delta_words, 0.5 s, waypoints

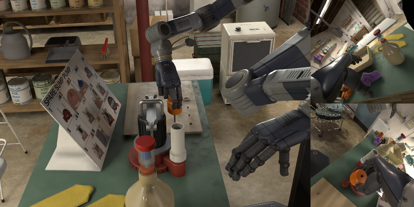R 34 616 1042, 3 100 1, 20 0 -98, 42, tips 14 17 124, 24 74 126, 7 74 125, -10 43 56, -22 42 50. L 180 478 534, -24 96 -13, 95 26 17, 96, tips 15 12 123, 21 -106 124, 4 -106 125, -13 -107 122, -28 -104 102. Base. Camera 789, -2 51 86, 100 5 0

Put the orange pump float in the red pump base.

R down 52 close 15t501515498i499492499m500494499r500500500l501499501 L right 0 B500500500
